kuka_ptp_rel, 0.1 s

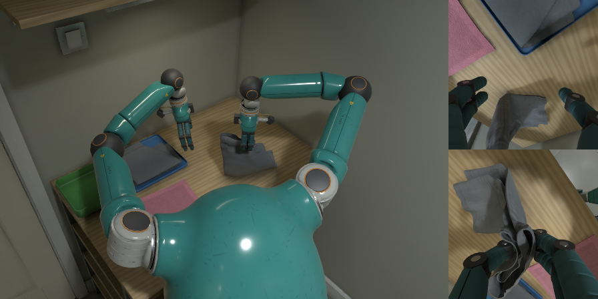R joints 133 79 -90 123 111 -85 -92, 417 -190 976, 2 -1 -100, -95 31 -3, 0, tips 0 -10 146, 12 4 147, -12 4 147. L joints 109 31 -52 71 -91 100 44, 553 -30 950, -7 -19 -98, 95 -32 0, 100, tips 0 59 146, 12 -58 147, -12 -58 147. Torso joints 395. Base. Camera -436 239 1820, 68 -28 -67, -35 -94 4

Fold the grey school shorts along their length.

R: PTP_REL {A1 -0.40, A2 -0.09, A3 0.05, A4 1.71, A5 -0.29, A6 0.69, A7 1.63}
R: GRIP(0.4)
L: GRIP(100.5)
